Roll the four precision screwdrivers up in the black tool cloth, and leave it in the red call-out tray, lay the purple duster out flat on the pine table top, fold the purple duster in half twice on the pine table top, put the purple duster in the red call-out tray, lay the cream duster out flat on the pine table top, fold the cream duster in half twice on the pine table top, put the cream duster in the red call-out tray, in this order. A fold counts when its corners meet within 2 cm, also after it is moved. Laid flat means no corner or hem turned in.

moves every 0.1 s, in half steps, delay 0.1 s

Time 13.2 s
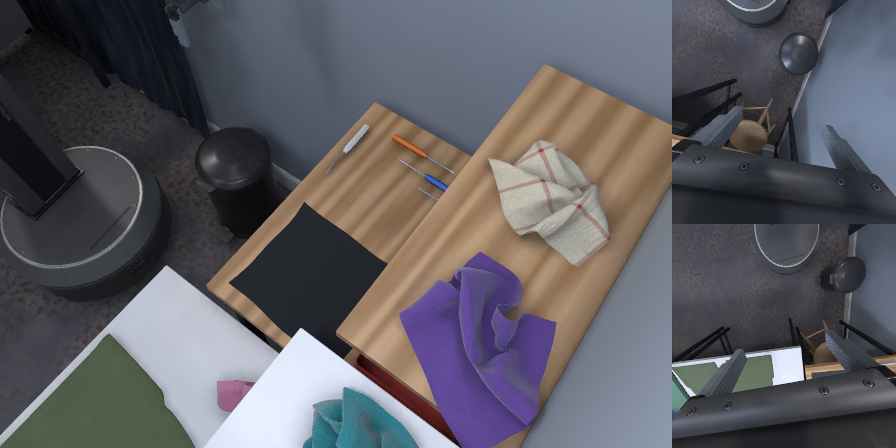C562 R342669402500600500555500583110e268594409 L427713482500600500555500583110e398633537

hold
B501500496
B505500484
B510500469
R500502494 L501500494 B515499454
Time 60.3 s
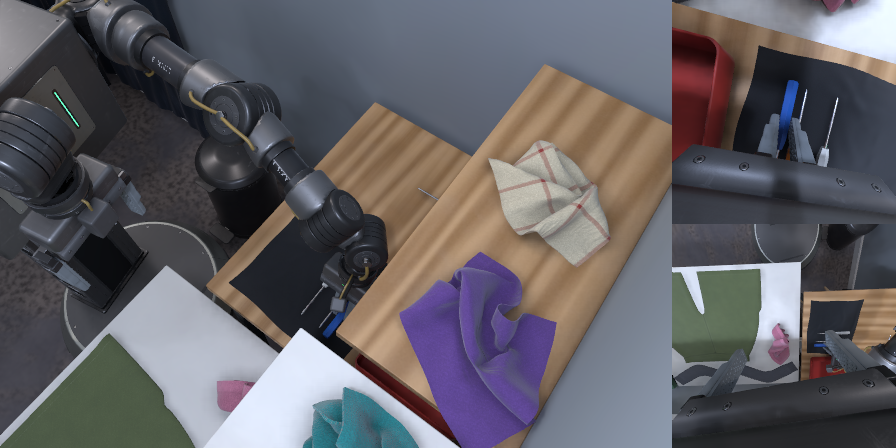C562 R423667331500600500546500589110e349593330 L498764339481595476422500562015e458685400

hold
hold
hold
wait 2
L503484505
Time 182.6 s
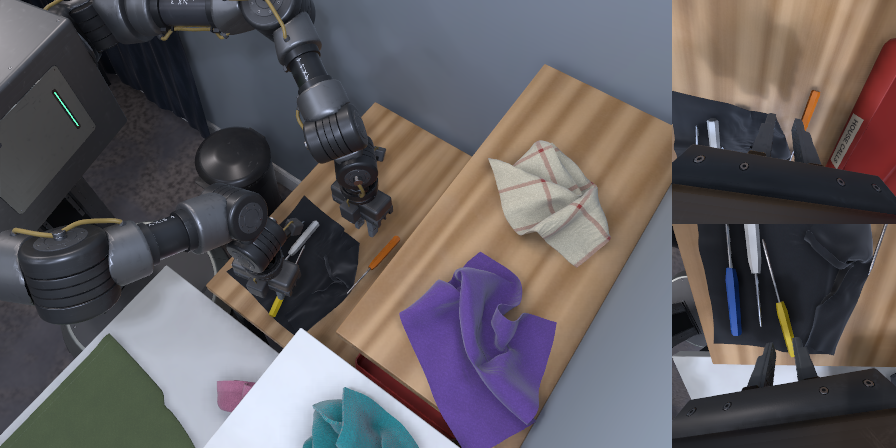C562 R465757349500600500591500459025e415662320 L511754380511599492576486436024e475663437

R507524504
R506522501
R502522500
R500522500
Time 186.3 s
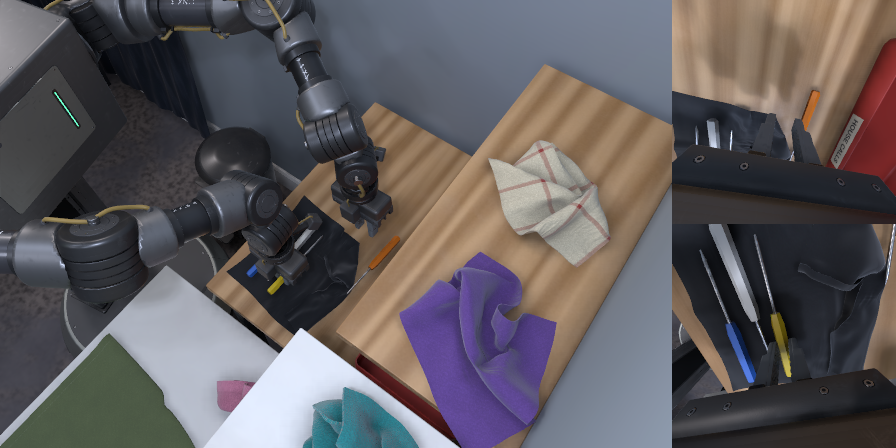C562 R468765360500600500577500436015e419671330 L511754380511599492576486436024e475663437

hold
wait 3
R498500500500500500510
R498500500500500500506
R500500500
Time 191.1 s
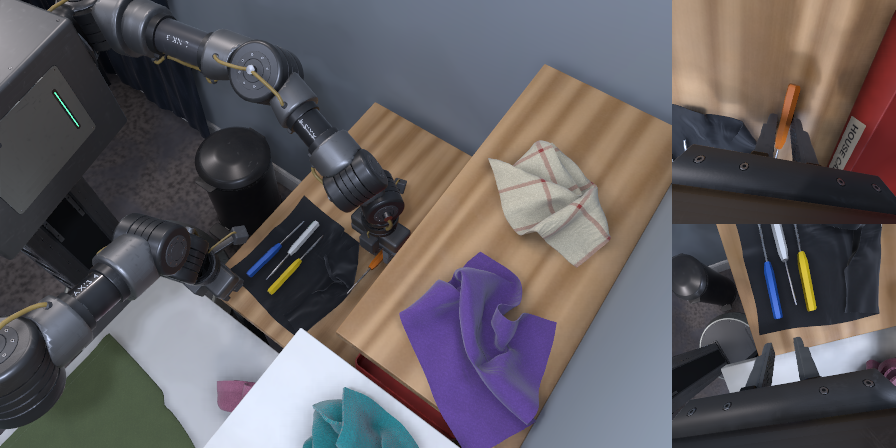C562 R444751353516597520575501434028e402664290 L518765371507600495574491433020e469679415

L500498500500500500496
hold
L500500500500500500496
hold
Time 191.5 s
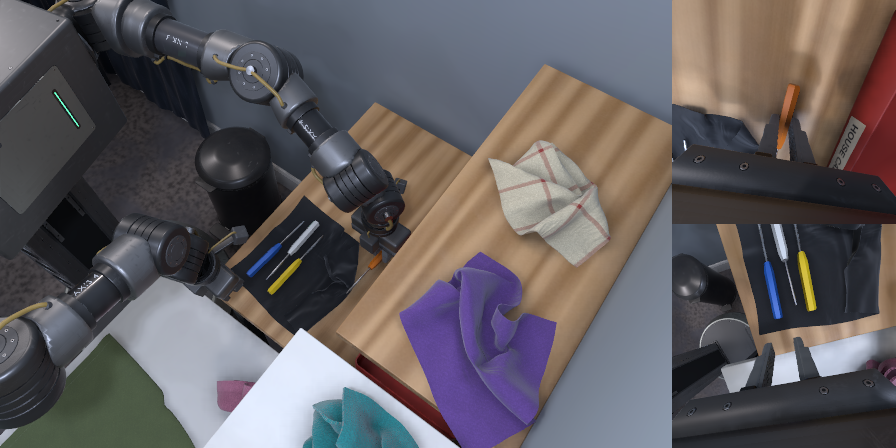C562 R444751353516597520575501434028e402664290 L519765371507600495574492433015e469679415

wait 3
L494488500
L489478501
L487472503
L487474503
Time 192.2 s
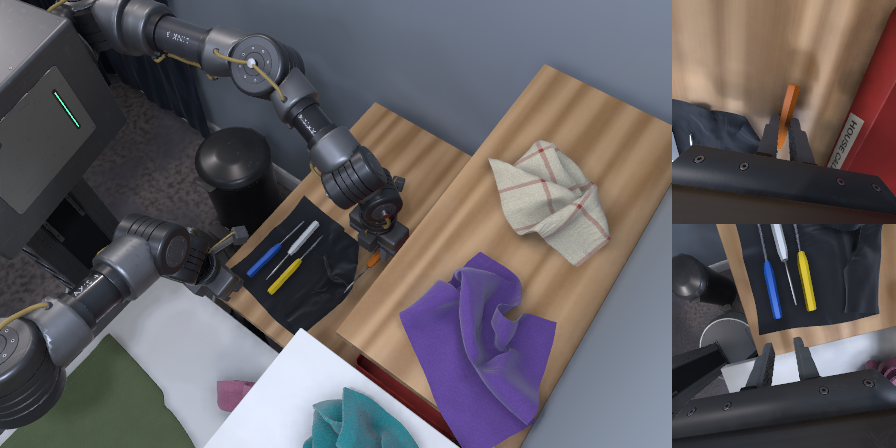C562 R444751353516597520575501434028e402664290 L517763371507600495574491433015e469677417

L483476504
L476478504500500502500
L464484503
L454492503501498502500
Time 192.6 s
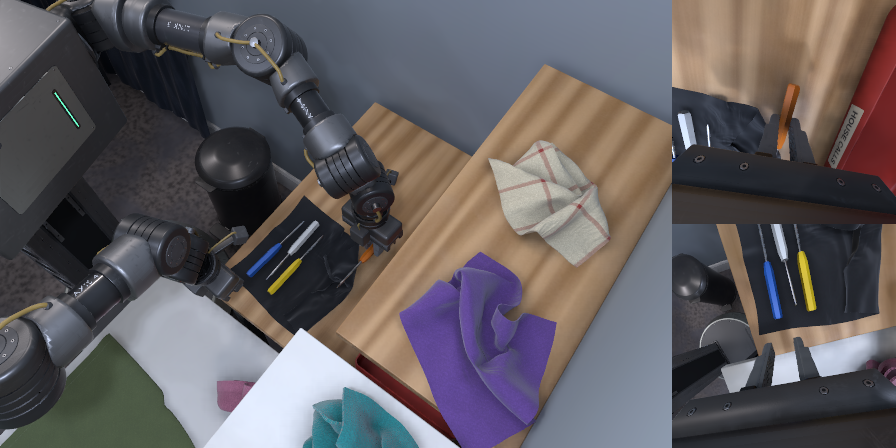C562 R444751353516597520575501434028e402664290 L512758372507600495574492433015e471671423

L444496502
L437498503501496502500
L435498504
L437500505501498504500e505490520
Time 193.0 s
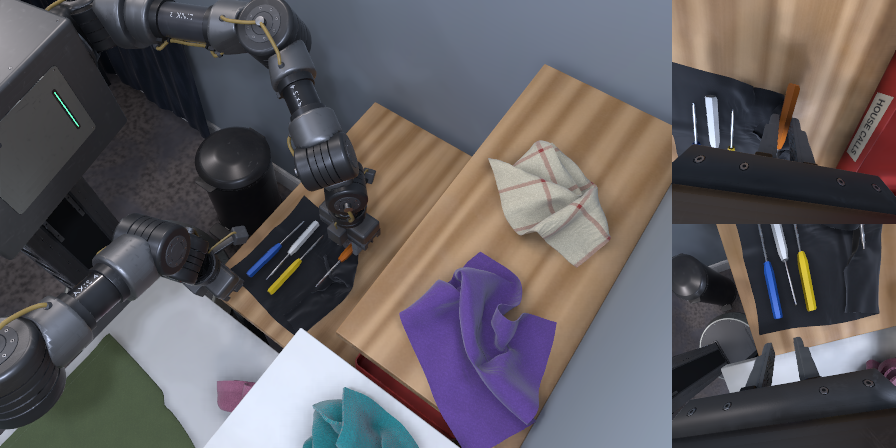C562 R444751353516597520575501434028e402664290 L500757372506600496575493435015e473668429

L441502504501498504500e503490513
L446504503
L458508502501498502500
L473516501
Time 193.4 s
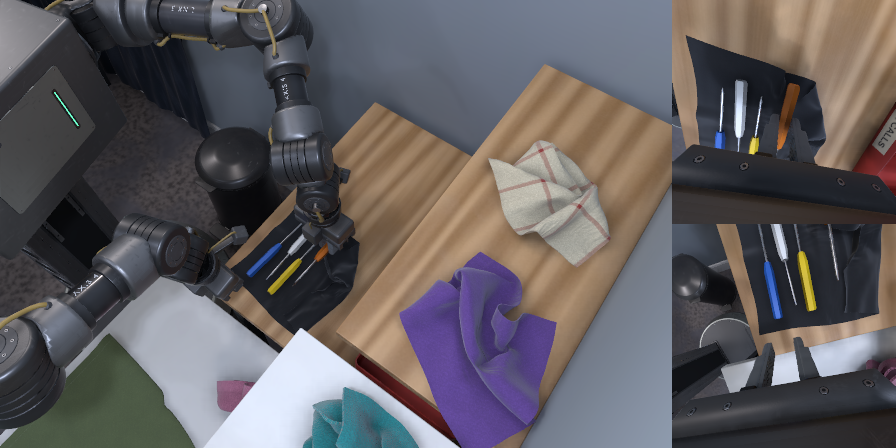C562 R444751353516597520575501434028e402664290 L489758373504600496576495436015e474667431

L485520500
L490522499
L492522500
L494522500
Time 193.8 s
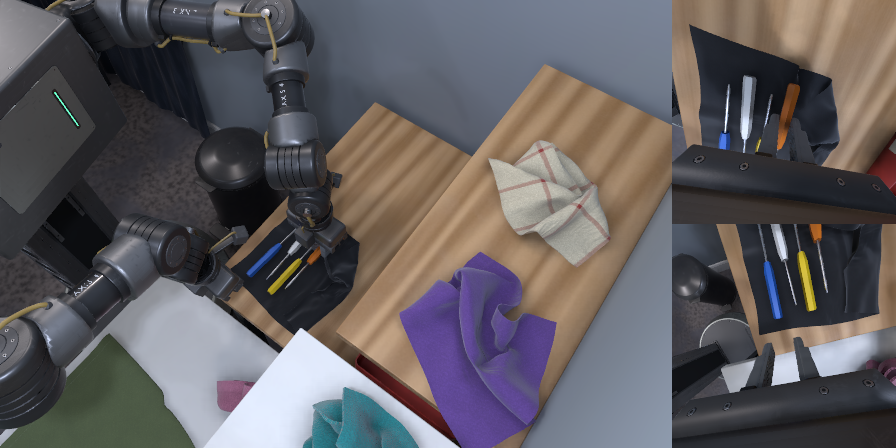C562 R444751353516597520575501434028e402664290 L487763373503600497577495436015e474670431

L496514501
hold
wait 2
L500500500500500498510
L500500500500500498506
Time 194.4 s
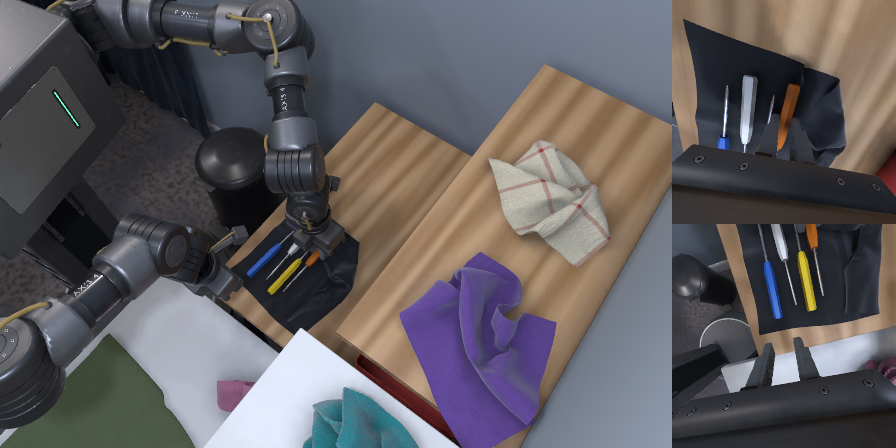C562 R444751353516597520575501434028e402664290 L486764373504600497577495436015e474672431

L500498500500500500500
hold
hold
hold
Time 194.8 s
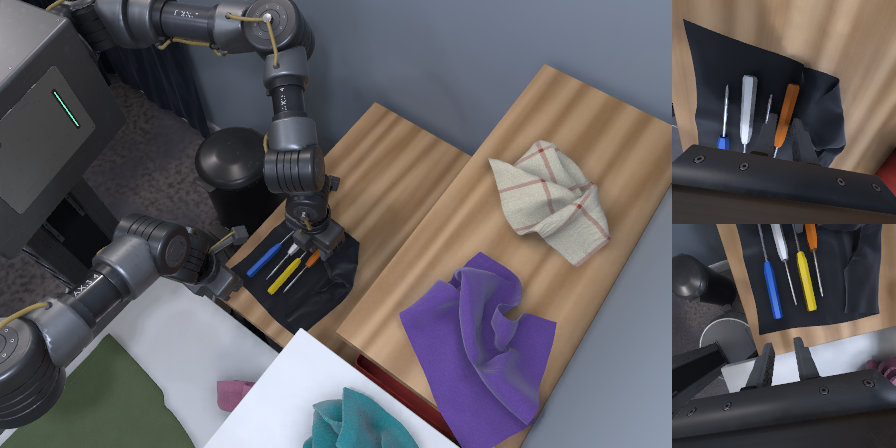C562 R444751353516597520575501434028e402664290 L486764373504600497577495436021e474671431

L501486502501500502500
L503470505503500505503
L505462503505500505500
L506466501505498505500
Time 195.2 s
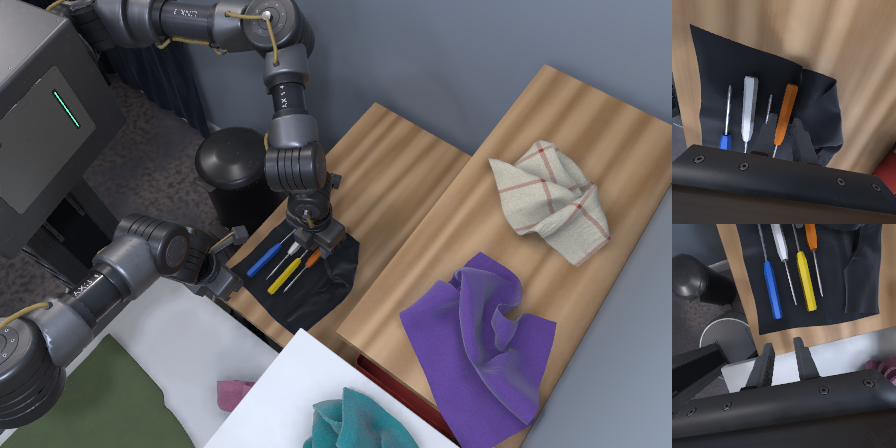C562 R444751353516597520575501434028e402664290 L487761373502600498577497436024e474669430

L506476501503486503500
L508484500502474500500
L511490499500466500500
L511492499500464500500e497492497
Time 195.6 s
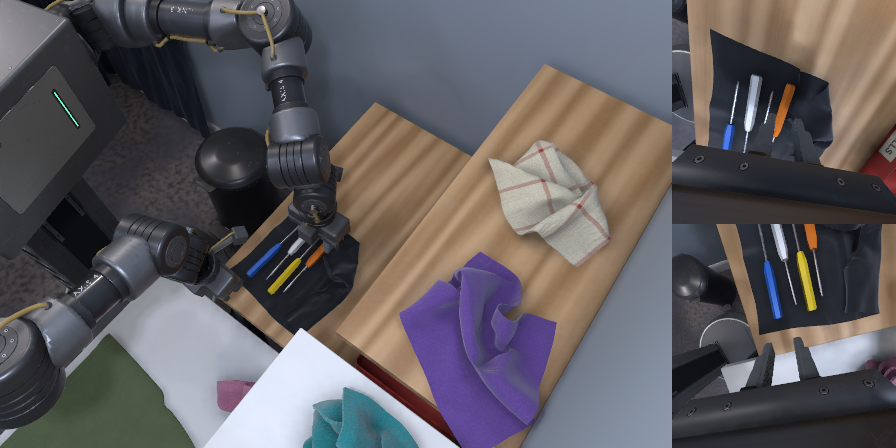C562 R444751353516597520575501434028e402664290 L488756374500600500584500446024e473667429

L511494499500464500503e497492497
L511494497500464500500e497496495
L509496496500462500500e497496495
L509496496500462500500e496492493
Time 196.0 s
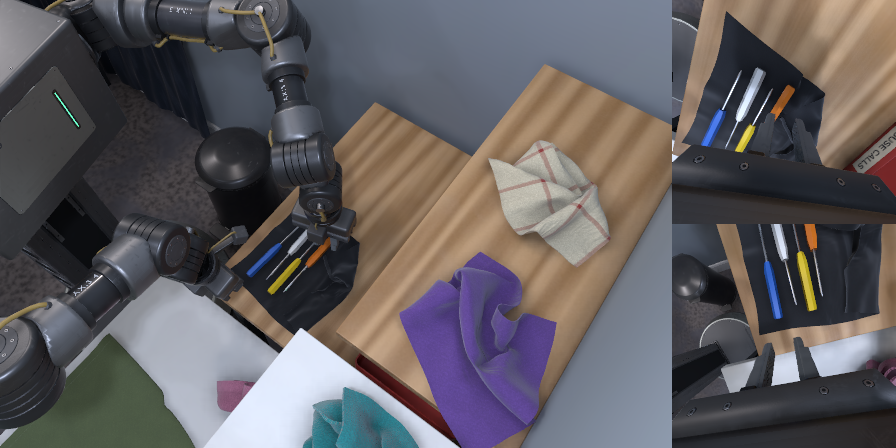C562 R444751353516597520575501434028e402664290 L491755373500600500595500469027e473666428

L511494497500464500500e496494493
L511494499500466500500e499502496
L511494499500464500500e499502496
L511494499500464500500e498498493
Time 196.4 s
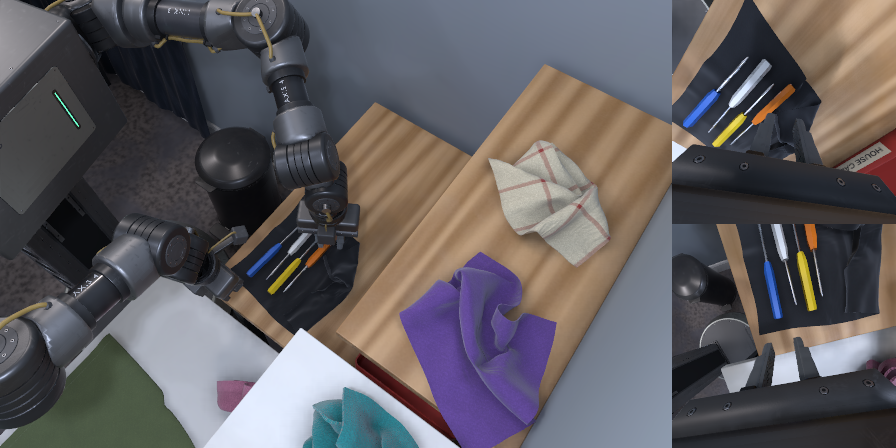C562 R444751353516597520575501434028e402664290 L493754372500600500600500495027e472666427

L509496496500464500500e497498495
L509494496500466500500
L507496498500478500500
hold
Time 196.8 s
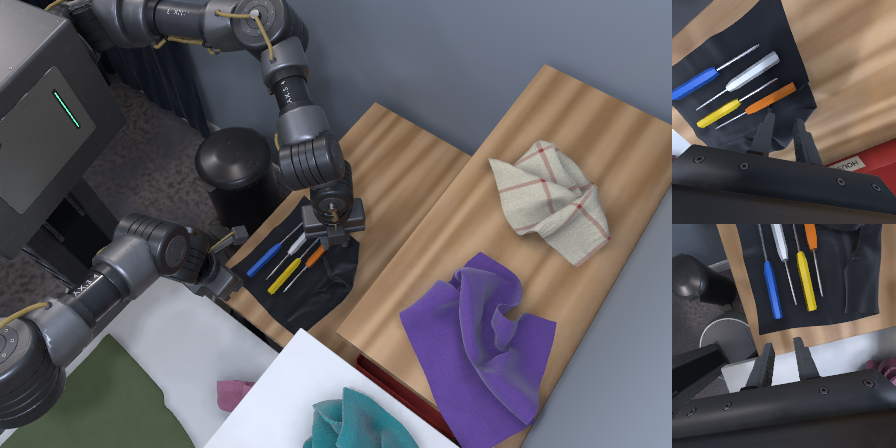C562 R444751353516597520575501434028e402664290 L495753372500600500599500517027e472666426

hold
hold
L496510493500494498500
L494520484500488498500
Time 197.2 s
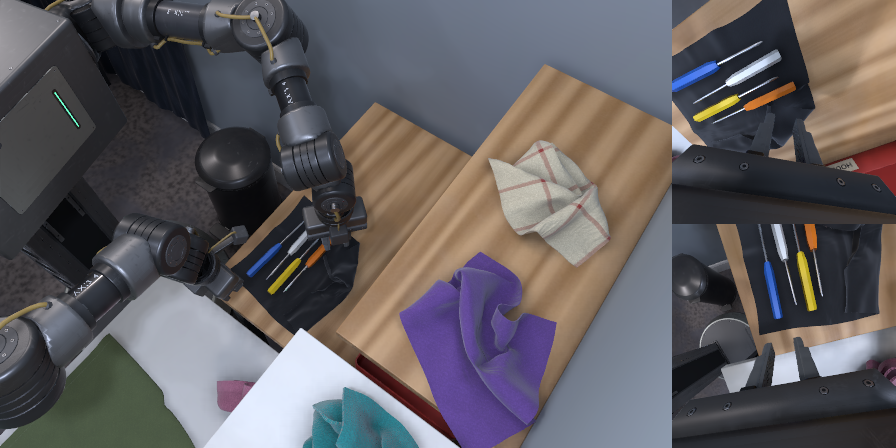C562 R444751353516597520575501434028e402664290 L495753371500600500598500522027e472666425

L493526478500486498500
L493524478500488498497
L495522480500488498497
L494522482500488498500
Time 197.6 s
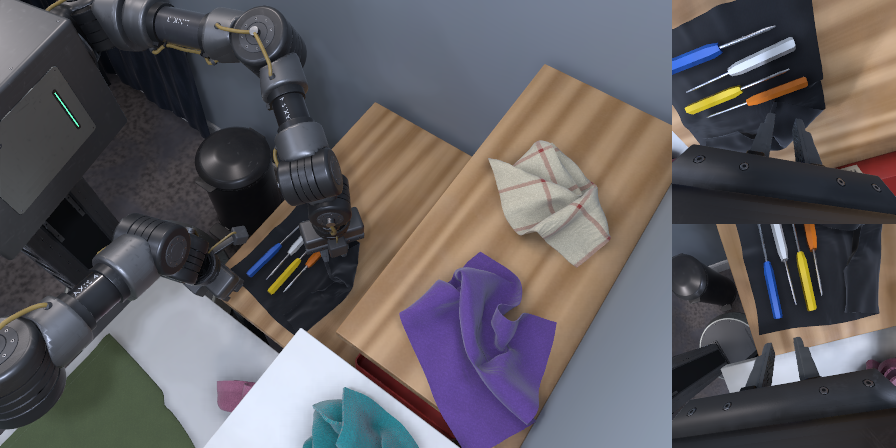C562 R444751353516597520575501434028e402664290 L494758368501600501596499530024e471670422

L497520489
L498520493
L499520498
L500520498
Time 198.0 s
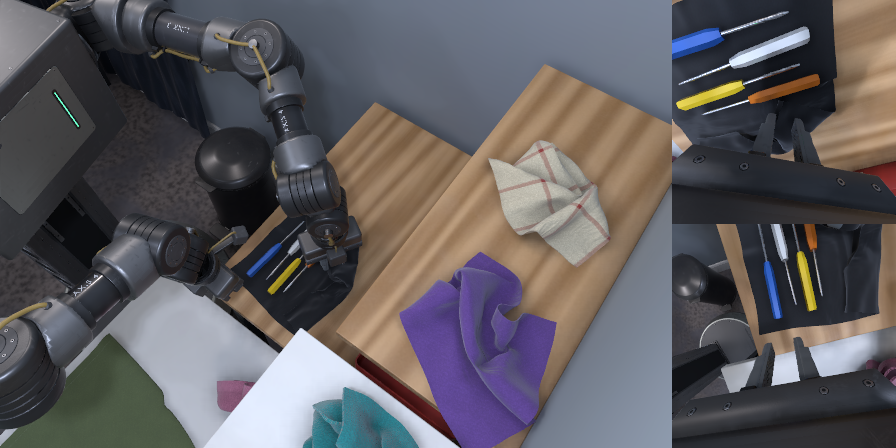C562 R444751353516597520575501434028e402664290 L493762365502600501594498534024e470673419

L500518500
L500516500
L500512500500498500500
hold
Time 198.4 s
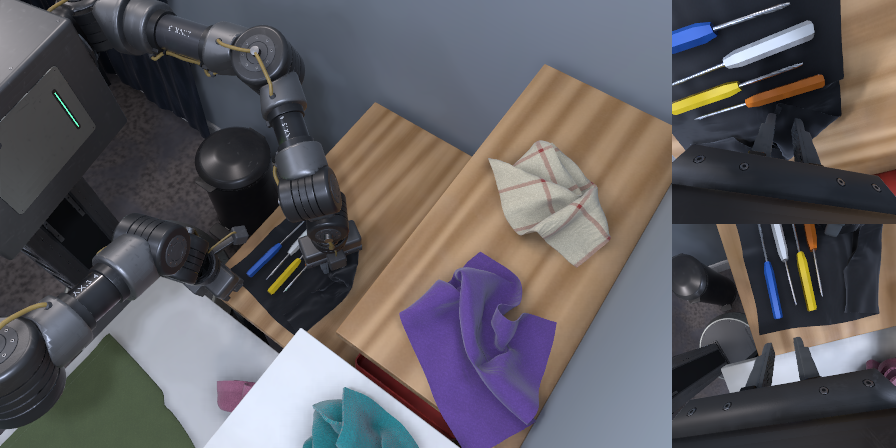C562 R444751353516597520575501434028e402664290 L493766365502600501594498534024e470676418

hold
L502500500500500500497
L504500501500500500494
hold
L503500503500500500496
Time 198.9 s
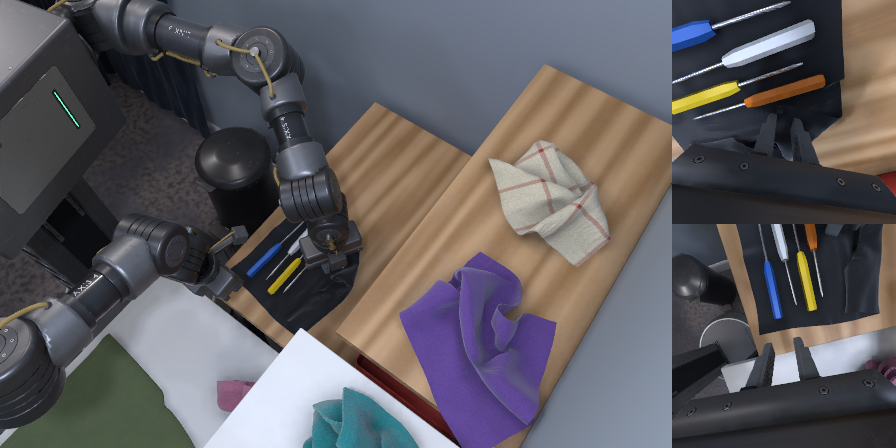C562 R444751353516597520575501434028e402664290 L494766365502600501594498534018e470676418

L503500503
L506500501500500500496
L504500501
L504500501500500500497
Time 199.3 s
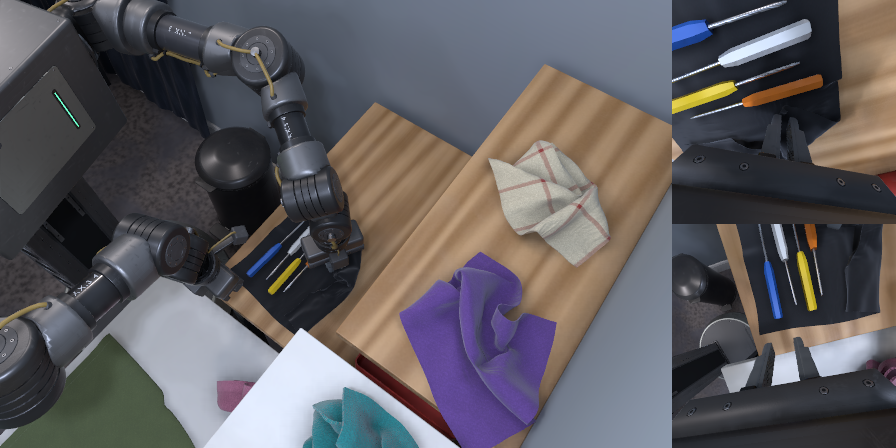C562 R444751353516597520575501434028e402664290 L494766366502600501594498534010e470676418

hold
L504500501
L504500501
L504500501500500498497
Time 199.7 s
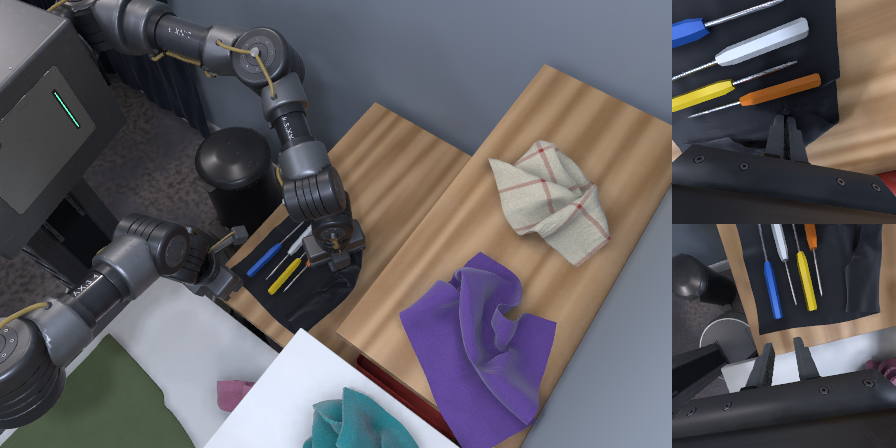C562 R444751353516597520575501434028e402664290 L495766366502600501594498534004e470676418

L503500503
L503500503
hold
hold
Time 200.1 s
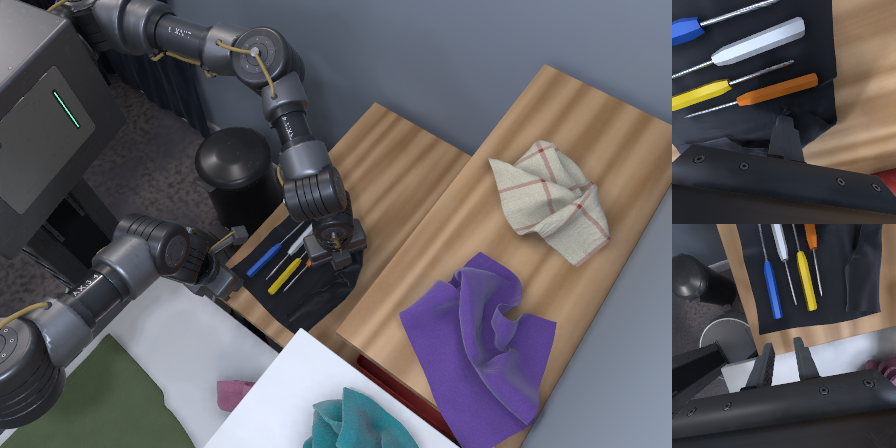C562 R444751353516597520575501434028e402664290 L496766366502600501594497534000e470676418

hold
hold
hold
hold
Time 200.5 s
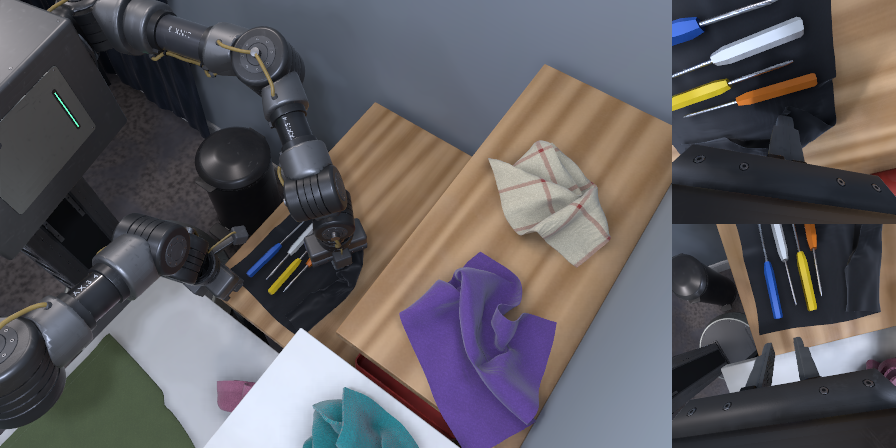C562 R444751353516597520575501434028e402664290 L496766366502600501594497534000e470676418

hold
hold
hold
L509500498498506501500
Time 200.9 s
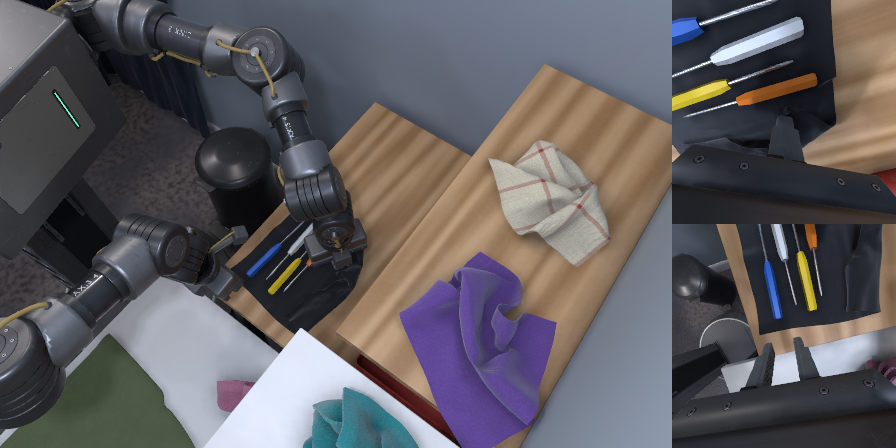C562 R444751353516597520575501434028e402664290 L496766366502600501594497534000e470676418

L519500497498512501500
L524500496498514500500
L524500496496512499500
L524500496496512499500
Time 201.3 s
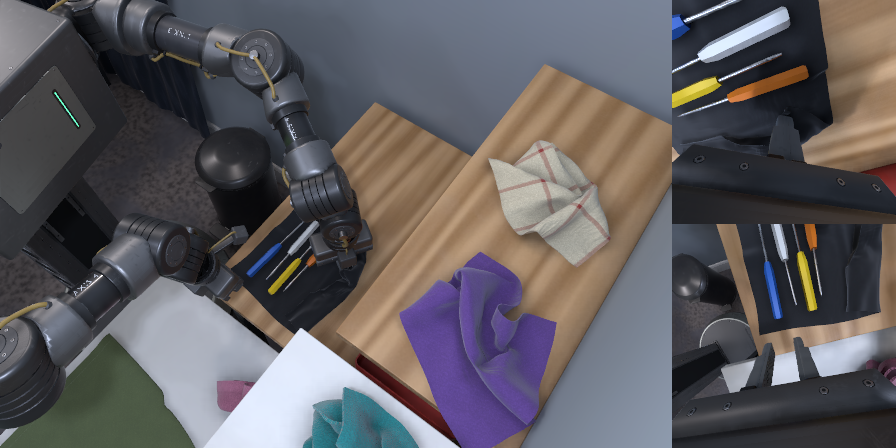C562 R444751353516597520575501434028e402664290 L499766366502600499596498527000e469677417

L523500498496512499500
L522500495498514500500
L522500495498514500500
L522502495498512500500
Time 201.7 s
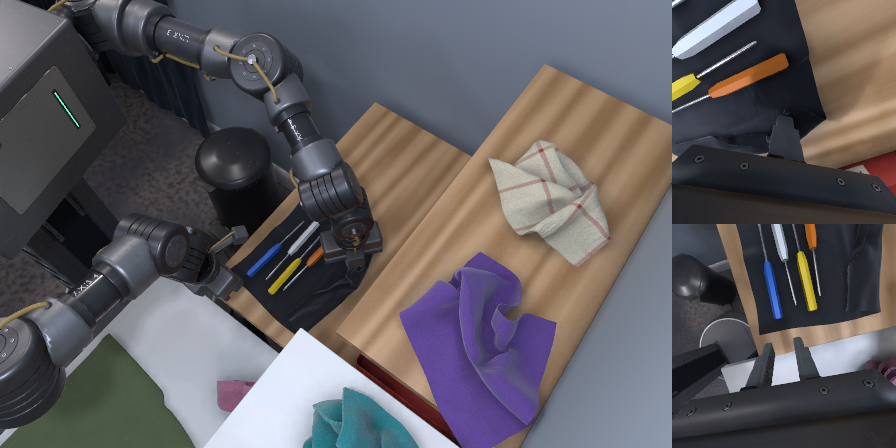C562 R444751353516597520575501434028e402664290 L504766365502600497598499520000e469677416

L523502498496512499500
L522500495497514497500
L524500496499514496500
L522502495499514496500
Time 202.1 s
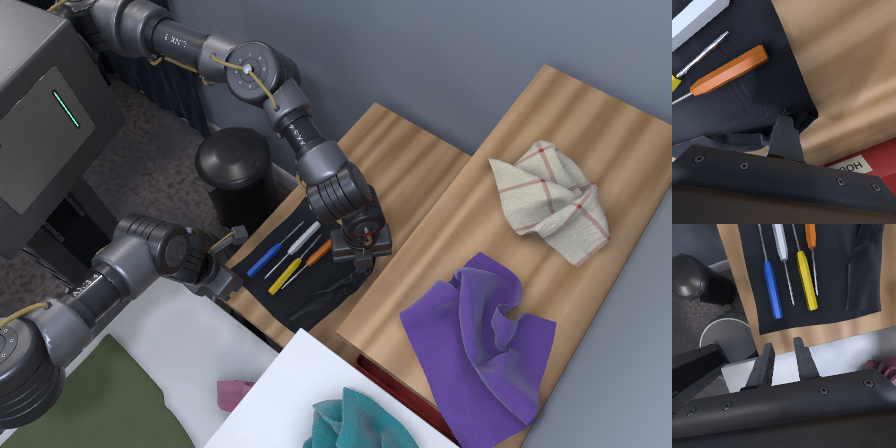C562 R444751353516597520575501434028e402664290 L509766364503600495600498509000e467679412

L522500495499514496500
L522500495500514494500
L524500496500514494500
L524500496500514494500
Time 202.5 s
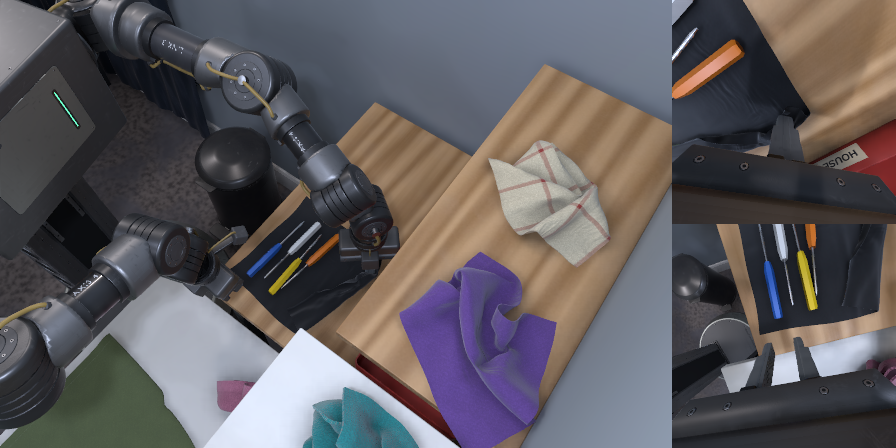C562 R444751353516597520575501434028e402664290 L513766363505600494600495499000e465680410

L524500496500514494500
L522500493499516496500
L522500495499514496500
L513500497499508496500
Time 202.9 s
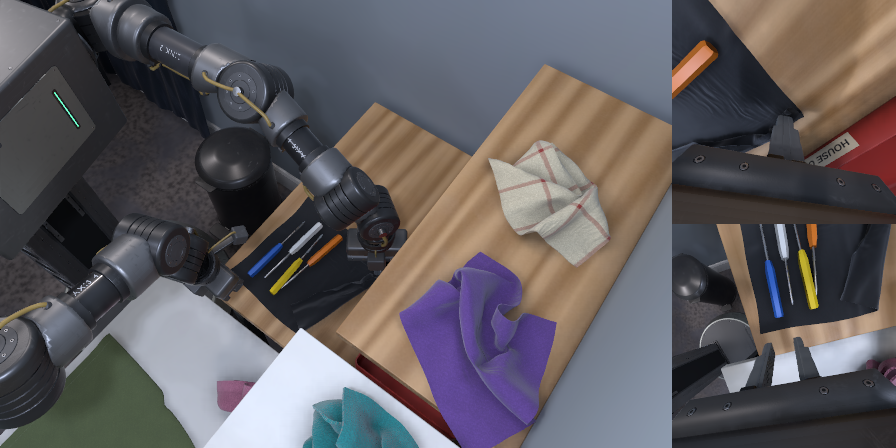C562 R444751353516597520575501434028e402664290 L518766362508599493599491488000e463682406

hold
L502500500
hold
hold
